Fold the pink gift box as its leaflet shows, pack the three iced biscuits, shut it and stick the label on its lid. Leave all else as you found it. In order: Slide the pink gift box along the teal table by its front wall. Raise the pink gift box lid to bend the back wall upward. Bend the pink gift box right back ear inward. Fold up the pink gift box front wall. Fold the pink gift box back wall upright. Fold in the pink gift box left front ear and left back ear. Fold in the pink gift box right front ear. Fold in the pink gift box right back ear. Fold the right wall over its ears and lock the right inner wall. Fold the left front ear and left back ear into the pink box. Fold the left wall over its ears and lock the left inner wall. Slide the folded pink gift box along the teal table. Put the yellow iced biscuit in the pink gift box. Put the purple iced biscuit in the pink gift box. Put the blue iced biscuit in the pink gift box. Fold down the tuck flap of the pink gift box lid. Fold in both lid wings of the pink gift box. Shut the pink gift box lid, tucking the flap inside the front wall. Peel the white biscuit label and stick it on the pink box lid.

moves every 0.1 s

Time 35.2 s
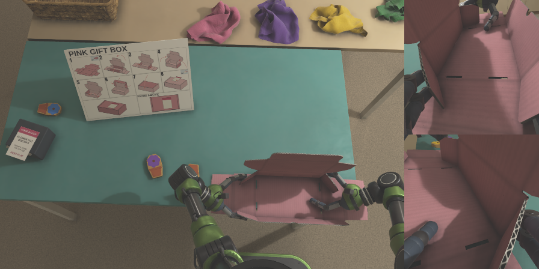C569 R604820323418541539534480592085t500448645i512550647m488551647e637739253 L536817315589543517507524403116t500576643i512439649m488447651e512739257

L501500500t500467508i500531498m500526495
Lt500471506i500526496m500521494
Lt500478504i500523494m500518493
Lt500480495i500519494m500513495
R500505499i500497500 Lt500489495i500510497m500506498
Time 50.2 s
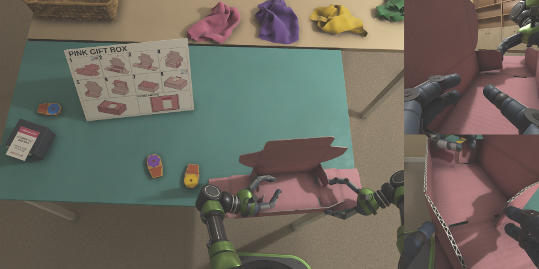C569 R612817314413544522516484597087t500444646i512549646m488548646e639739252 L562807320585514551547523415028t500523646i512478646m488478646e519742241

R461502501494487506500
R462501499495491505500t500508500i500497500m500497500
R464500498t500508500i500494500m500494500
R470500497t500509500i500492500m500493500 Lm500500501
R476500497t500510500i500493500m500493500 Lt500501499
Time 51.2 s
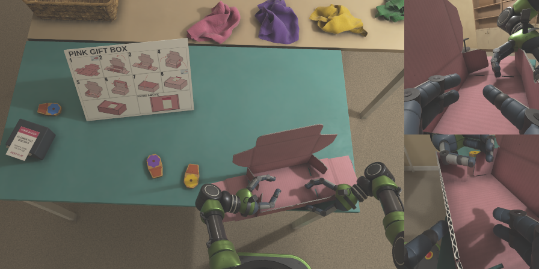C569 R595817315409540511507489599062t500459645i512538646m488538646e636737262 L562807321585514551547523415028t500523645i512478646m488477647e519742241

R517499502t500484500
R513499500501501499500t500495500
Rt500501500
R500500499
Lt500502501
R496499499
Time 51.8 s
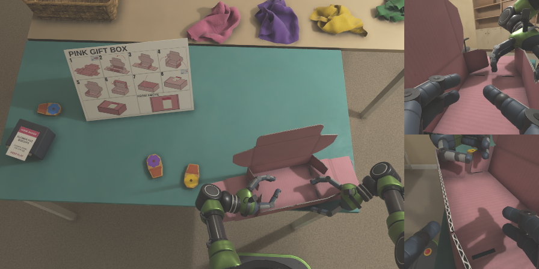C569 R599817315409541512508488599078t500452645i512546646m488546646e637737262 L562807321585514551547523415029t500523645i512478646m488478647e519742241

R488497496498499501500
R482495494498499502500
R485496495498499502500
R492498498
R499499504 Lt500500499m500501499
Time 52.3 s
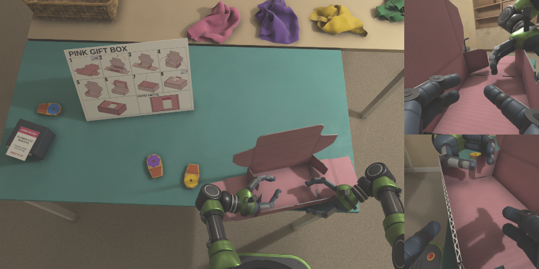C569 R595816314409539510507491599077t500452645i512546646m488546646e635737260 L561807321585514551547523415029t500524646i512478646m488478647e519742241

R505499506
R519499504501501499500
R535498500503503497500 Lm500501500
R548496497506510494500
R555494493510515492500
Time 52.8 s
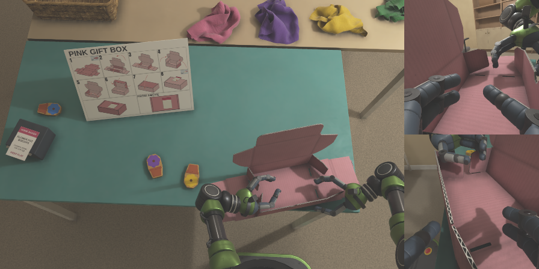C569 R605816315410541515511488599077t500452645i512546646m488546646e638738258 L562807321585514551547523415028t500523645i512478646m488478646e519742241

R558494489514514493500 Lt500501501
R557494483516512495500
R554495476516512497500
R545496471513514498500
R528498478508510498500
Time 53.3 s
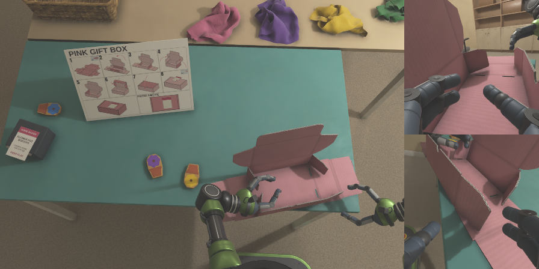C569 R629813308419541541529467590077t500452645i512546646m488546646e636741240 L562807321585514551547523415028t500523646i512478646m488478646e519742241

Lm500500501
hold
hold
R499502513500492501500
R497504524501483502500
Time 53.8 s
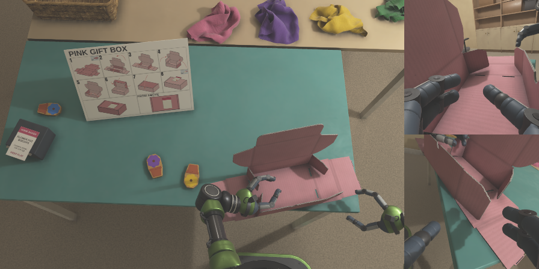C569 R632813306420540545531463588077t500452645i512546646m488546646e635742238 L562807321585514551547523415029t500523646i512478646m488477647e519742241

R486505526501477503500
R473506518501475503500 Lm500501499
R463506506501475502500
R460505496501478502500 Lt500501499m500501499
R461503486501485501500 Lm500501500
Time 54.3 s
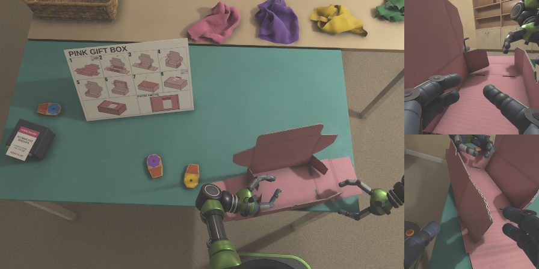C569 R621816312408536515500462593077t500452645i512546646m488546646e642738257 L562807321585514551547523415028t500523646i512478646m488478646e519742241

R464503480
R475501478
R485500479
R494499480500503500500
R497500479500506500500 Lt500501501
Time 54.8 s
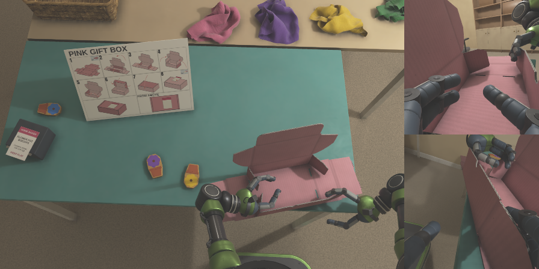C569 R611816303407536510495462592077t500452645i512546646m488546646e637740248 L562807321585514551547523415028t500523645i512478646m488478647e519742241

R498500476500509500500
R498500473500512500500 Lt500501501
R496500470500513500500
R495500470500513500500 Lt500501500
R495500474500511501500i500498500
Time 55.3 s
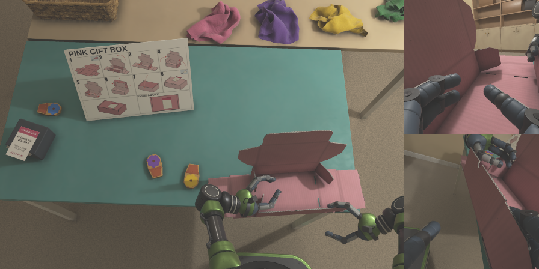C569 R610816292410536525510462592079t500452645i512548646m488546646e630742231 L561807320585514551547523415029t500524646i512478646m488478647e519742241

R496500480500509501500
R497500489i500497500
hold
hold
Ri500496500 Lt500499500m500499500
R500500500
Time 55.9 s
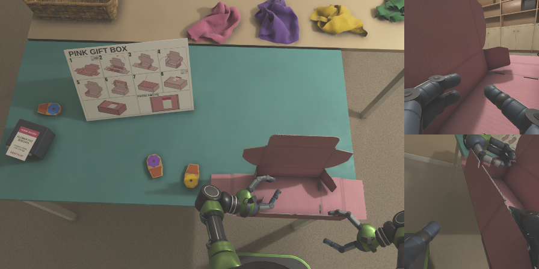C569 R609816287412536532518462591078t500452645i512548646m488546646e626741224 L561807320585514551547523415029t500524646i512478646m488478647e519742241

hold
hold
Ri500496500
L501506499503501496500
Ri500495500 L502507499501501495500m500501500
L502508498499502494500
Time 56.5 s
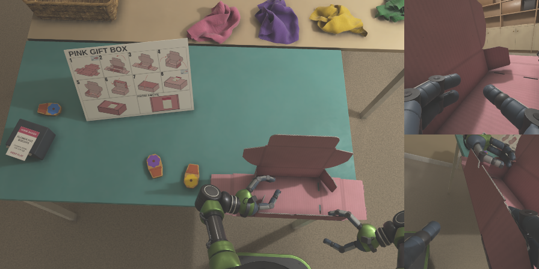C569 R609816287412536532517462591078t500452645i512547647m488546646e626741224 L561807320585514550547522414029t500523646i512478646m488477647e519742241

L503507498498503493500t500500499
L503507498497504493500
L504507498497505493500
L503507499497505493500m500501500
hold
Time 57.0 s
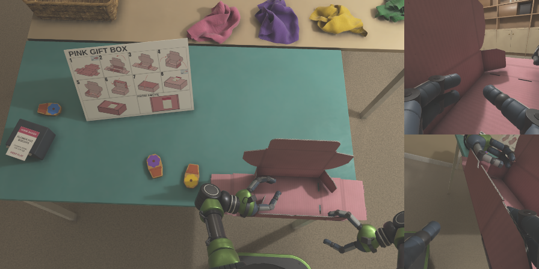C569 R609816287412536532517462591077t500452645i512546647m488546646e626741224 L562807319587514547544518412028t500523645i512478646m488478647e519742244

Lt500500501
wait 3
Ri500498500 Lt500501500m500499500
hold
R506499506498506501500 L502507502
R515496514494515502500 L502506502
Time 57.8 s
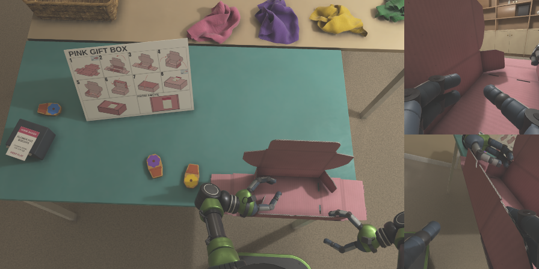C569 R610816288413535534521463591077t500452645i512545647m488546646e626741224 L562807319588513546544517412029t500524646i512478646m488479647e518742245

R527494524492519501500 Lm500498500
R535494532492515497500i500501500
R534495535494507494500i500502500
R524498534495500493500
R512500533495496495500i500502500
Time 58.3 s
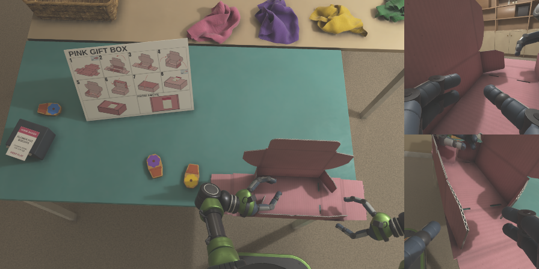C569 R623814301421544543532470590077t500452645i512546647m488546646e629742230 L562807319588513546544517412029t500524646i512478646m488477647e518742245

R502502532495495498500 Lt500499500
R495503531494494501500
R490503528494494503500
R484503524493494505500
R478503518492494505500t500501501
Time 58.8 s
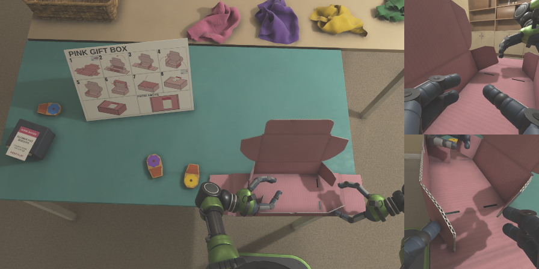C569 R619815312416545532525480595078t500452645i512546647m488546646e637741245 L562808320588513545543515411028t500523646i512478646m488477647e518741246

R473503512492492505500 L501504499m500501500
R470502507493488506500 L500505497t500501500
R467501503495487506500 L500506496
R465501502497489504500
R463501500498493502500
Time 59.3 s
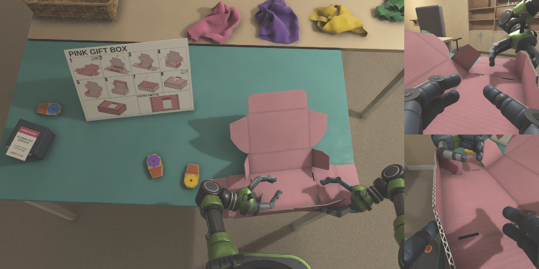C569 R606816314410540514510489599078t500452646i512546647m488546646e639737259 L563808320589514544543512410028t500523646i512478646m488478647e518741248

R464501499499496501500
R467500497499498501500 L500506496
R474500497499499501500t500502500
R481500498
R489500501
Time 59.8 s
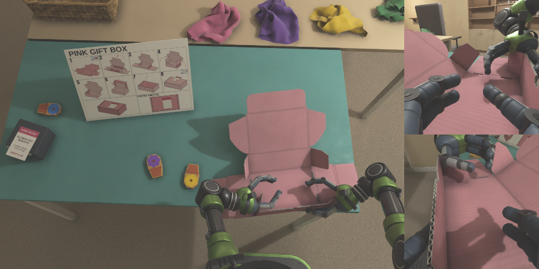C569 R594816314409540510507491599077t500452646i512546647m488546646e635737260 L563808320589515544543512410028t500523646i512478646m488478647e518741248

R496500505
R500500508502501499500t500501499
R502500508
R502500505
R510499501t500501500 Lt500501499
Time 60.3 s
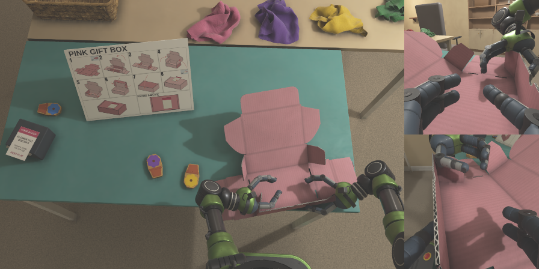C569 R595816316409540512508489599077t500452645i512546647m488546646e635737261 L563808320588515544543512410028t500523646i512478646m488478647e518741248

R524499497
R539497495502504498500
R549495492505511495500t500499500 Lt500501500
R554494489510514494500
R557494486514513495500 Lt500501501
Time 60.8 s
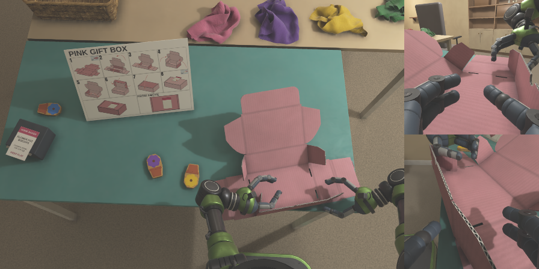C569 R613815314413543525519482596077t500452645i512546647m488546646e638739252 L563809320588515544543512410029t500524645i512478646m488478647e518741248

R556495480516512496500 L500504496
R552495472515514496500
R539496472511513497500
R522498481
R508499492503504499500 L499505496
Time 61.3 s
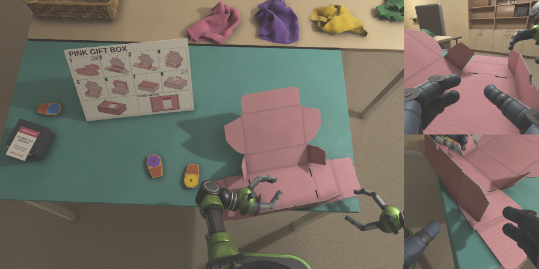C569 R631813305421540546533465588077t500452645i512546647m488546646e634742237 L563808320589515544543512410029t500524646i512478646m488478647e518741248

Lt500499500
hold
hold
R500502512501491501500
R498504522501483502500
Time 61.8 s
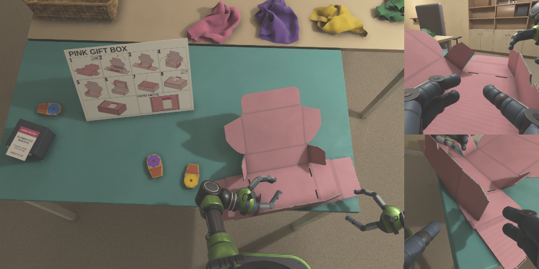C569 R631813306419539543529464588077t500452645i512546647m488546646e635742237 L562808320588515544543512410028t500523646i512478646m488478647e518741248

R488505526502477502500
R474506518501476502500
R463506507501476502500
R459505497501479502500 Lt500501500
R460503487501486501500
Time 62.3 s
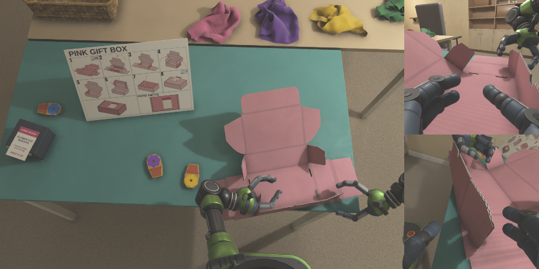C569 R619816311408536514500463593077t500452645i512546647m488546646e642738256 L562808320588515544543512410028t500523646i512478646m488478647e518741248

R464502480501493500500
R474502477
R485501479 L500505496
R494500481500503500500
R497500480500506500500
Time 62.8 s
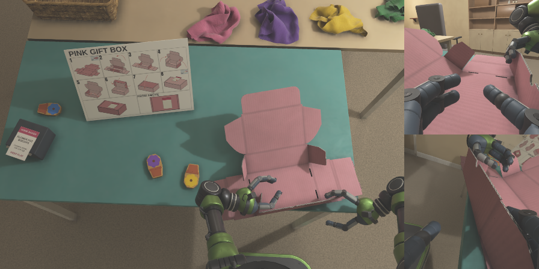C569 R611816302408536512497462592077t500452645i512546647m488547646e636741247 L562808320588515544543512410029t500523646i512478646m488478647e518741248

R498500477500509500500
R497500473500511500500
R495499472500512500500
R494499472500512500500
R495499477500511501500
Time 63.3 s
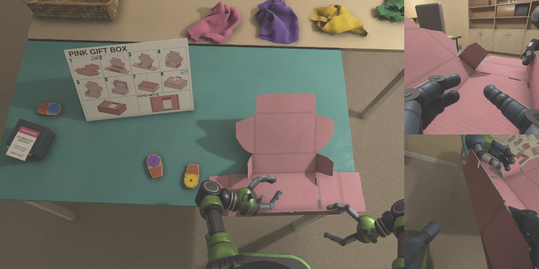C569 R609816291411536527512462592078t500452645i512547647m488547646e630742230 L562808320588515544543512410029t500524646i512478646m488478647e518741248

R495500484498511500500
R494500499486520495500i500499500
R493501513475529490500
R498507520476526491500
R505515520
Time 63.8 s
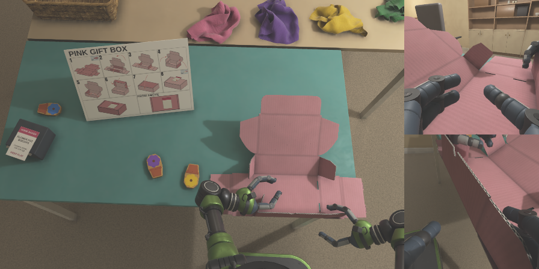C569 R608818293426552542538481590077t500452645i512547647m488547646e624741219 L562808320589515544543512410029t500524646i512478646m488478647e518741248

R508518514 Lt500499500
R505516508m500500501
R502510503
hold
hold
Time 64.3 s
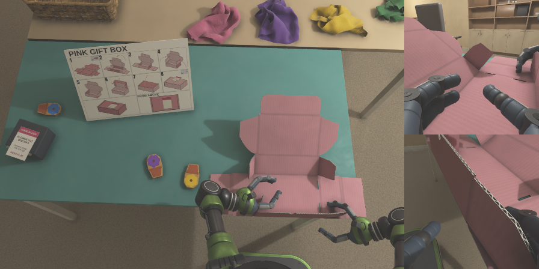C569 R610823296427553543540482590077t500452645i512546647m488547647e627741224 L562808320589515544543512410028t500523646i512478646m488478647e518741248

R499501499
Rm500500499
L500503497t500505500i500496500m500496500
L500493495t500515500i500487500m500488500
L500480494506501497500t500526499i500480500m500480500
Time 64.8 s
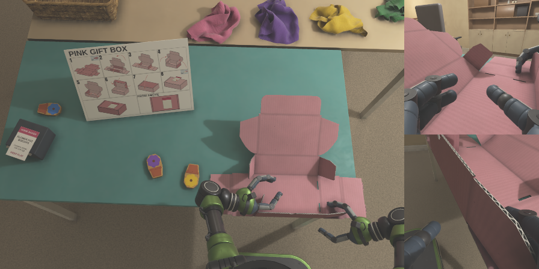C569 R610823296427553543540482590078t500452645i512546647m488547646e627742224 L562807319589514544542512410043t500531646i512471647m488472647e518741247

L498466495508505501500t500535497i500474500m500474500
L498460497511511508500t500533497i500472500m500472500
Rm500500501 L503470495515522519500t500523500i500474500m500474500
Rm500499501 L510485493520531528500t500510501i500482499m500482499
L512496494523536535500
